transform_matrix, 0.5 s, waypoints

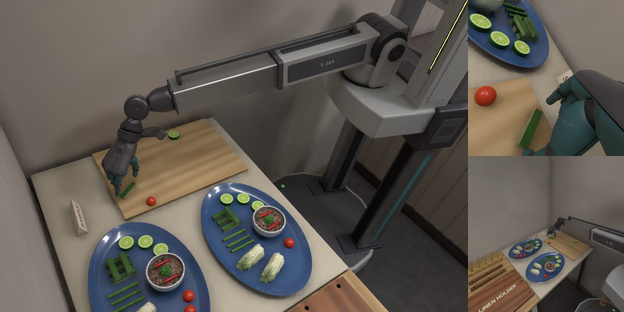R 855 153 56, -1 -3 -100, 63 77 -3, 44, tips 15 4 122, 15 90 122, 7 36 87, -8 31 78, -18 32 70. Base. Camera 804 892 879, -25 -67 -70, -96 26 9
matrix: -0.773 0.634 -0.012 0.855 0.634 0.773 -0.025 0.153 -0.007 -0.027 -1.000 0.056; gripper: 0.044; thumb: 0.015 0.004 0.122; index: 0.015 0.090 0.122; middle: 0.007 0.036 0.087; ring: -0.008 0.031 0.078; little: -0.018 0.032 0.070
base: 0.000 0.000 0.000

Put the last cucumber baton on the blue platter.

matrix: -0.779 0.627 -0.013 0.853 0.627 0.779 -0.018 0.152 -0.001 -0.022 -1.000 0.029; gripper: 0.043; index: 0.015 0.091 0.122; middle: 0.007 0.036 0.086; ring: -0.008 0.031 0.077
